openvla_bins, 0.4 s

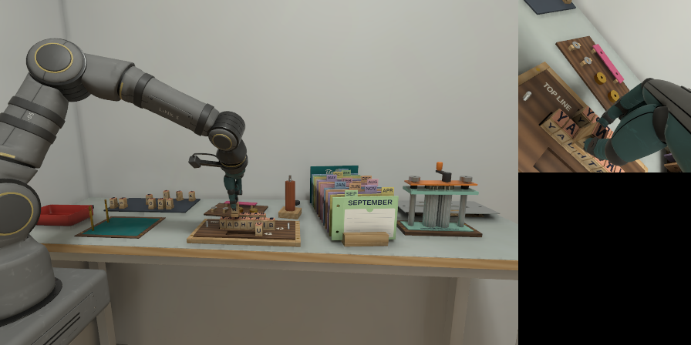R -62 79 712, 3 98 19, 10 -19 98, 5, tips 13 27 104, 13 54 105, 6 37 54. Base. Camera 292, -2 -98 -18

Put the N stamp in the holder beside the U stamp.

150 152 112 158 131 124 0 128 128 128 128 128 128 128 128 128 128 128 128
